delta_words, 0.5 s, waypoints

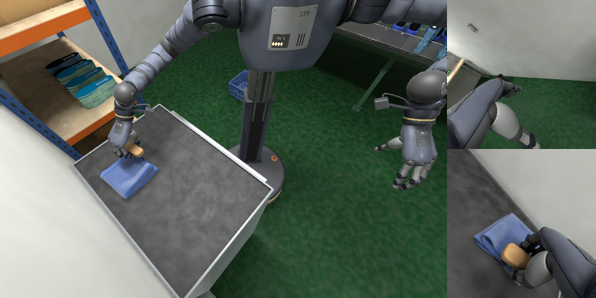R -368 660 421, 1 100 0, -41 1 -91, 29, tips 16 23 124, 21 67 126, 4 67 126, -12 67 122, -27 66 109. L 453 525 269, 0 100 0, -6 0 100, 96, tips 15 12 123, 21 -106 124, 4 -106 125, -13 -107 122, -28 -104 102. Camera 727, -2 84 54, 100 3 0

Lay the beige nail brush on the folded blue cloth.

R left 34 down 21 near 59 tipaway 0 close 15t499528491i499486496m500493498r500496499l501498500 L right 0
